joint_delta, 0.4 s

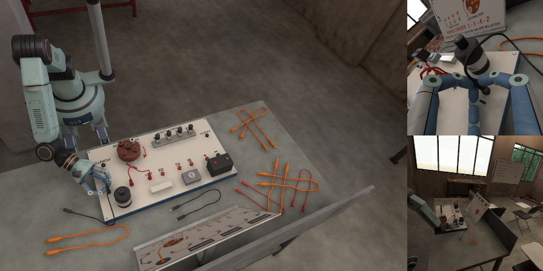R joints 10 25 109 108 51 9, 609 72 69, 68 62 -40, 6 -59 -81, 10, tips 0 -12 131, 14 6 133, -11 3 132. Torso joints 128. Base. Camera 1153 115 1047, -52 32 -79, 40 91 10

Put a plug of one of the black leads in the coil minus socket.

R480465460318386686490t500501499i492496495m506503497 B500500500
